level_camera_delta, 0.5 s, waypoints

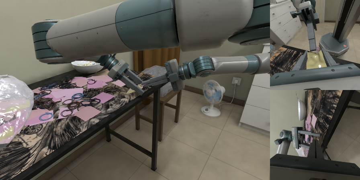R 39 332 705, -89 39 23, 34 91 -22, 2. L 27 355 704, 76 61 -19, -24 0 -97, 60. Camera 1136, -1 46 89, 100 2 0

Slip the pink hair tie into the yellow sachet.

R497501501499500494498 L500499500500500501500
